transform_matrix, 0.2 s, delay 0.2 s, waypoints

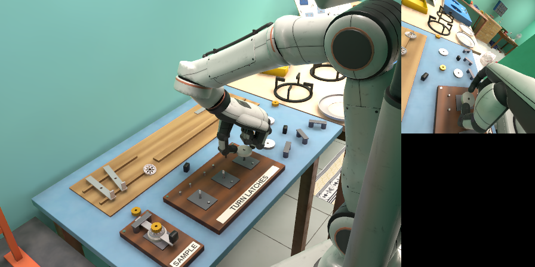R 475 19 49, 0 0 -100, -12 -99 0, 20, tips 24 38 155, 24 95 157, 9 64 89, -15 61 80, -31 59 72. Base. Camera -288 490 736, 75 -34 -57, -44 -90 -4
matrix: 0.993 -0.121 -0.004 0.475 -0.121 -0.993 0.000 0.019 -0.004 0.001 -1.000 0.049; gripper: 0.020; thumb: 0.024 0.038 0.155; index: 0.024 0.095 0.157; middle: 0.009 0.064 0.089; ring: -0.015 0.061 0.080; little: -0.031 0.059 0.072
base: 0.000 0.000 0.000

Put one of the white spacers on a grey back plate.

matrix: 0.994 -0.114 -0.002 0.475 -0.114 -0.994 -0.004 0.019 -0.002 0.004 -1.000 0.045; gripper: 0.004; thumb: 0.024 0.046 0.152; index: 0.025 0.087 0.154; little: -0.030 0.059 0.072
